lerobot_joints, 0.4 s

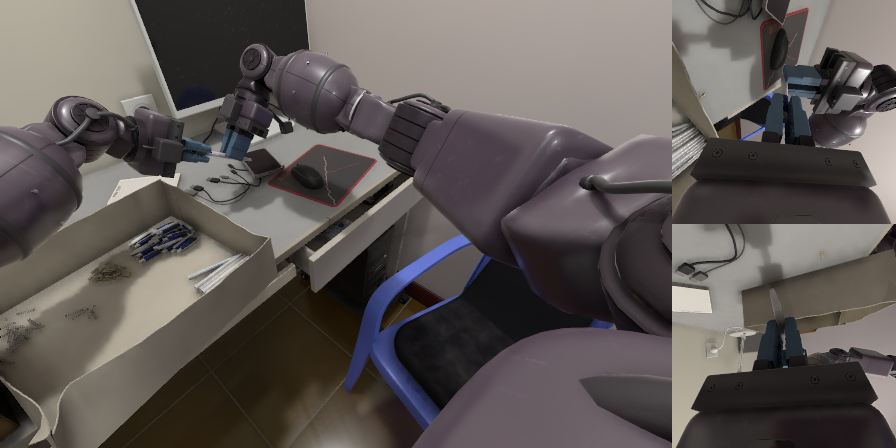R joints 90 55 -32 56 102 -95 100, 849 -281 144, -10 63 -77, -99 -14 1, 8. L joints 107 19 -53 53 -80 48 -132, 837 -213 175, 11 -84 -53, 9 -52 85, 8. Torso joints 97. Camera 298 -57 443, 55 -51 -67, -68 -73 0
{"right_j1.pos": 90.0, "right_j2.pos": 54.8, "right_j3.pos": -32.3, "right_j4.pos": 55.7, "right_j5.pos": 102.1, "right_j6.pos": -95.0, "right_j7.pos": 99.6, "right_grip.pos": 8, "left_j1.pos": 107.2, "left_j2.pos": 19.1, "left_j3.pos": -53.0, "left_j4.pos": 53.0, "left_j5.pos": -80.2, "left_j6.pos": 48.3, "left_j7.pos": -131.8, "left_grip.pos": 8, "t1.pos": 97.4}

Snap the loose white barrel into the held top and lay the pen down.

{"right_j1.pos": 90.0, "right_j2.pos": 54.7, "right_j3.pos": -32.3, "right_j4.pos": 56.0, "right_j5.pos": 102.3, "right_j6.pos": -95.1, "right_j7.pos": 99.5, "right_grip.pos": 0, "left_j1.pos": 107.5, "left_j2.pos": 16.9, "left_j3.pos": -52.9, "left_j4.pos": 49.9, "left_j5.pos": -80.0, "left_j6.pos": 47.8, "left_j7.pos": -133.5, "left_grip.pos": 0, "t1.pos": 97.4}
